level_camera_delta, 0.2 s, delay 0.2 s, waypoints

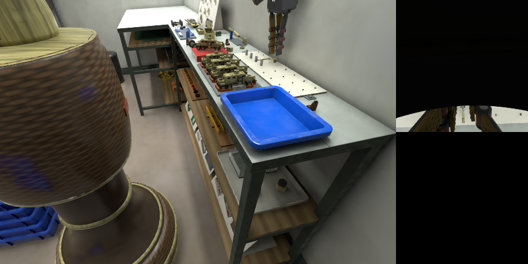R 276 211 727, 13 99 3, 22 0 -98, 13. Base. Camera 1052, -2 62 78, 100 4 0

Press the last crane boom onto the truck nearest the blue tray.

R501502501500502499501 B500500500
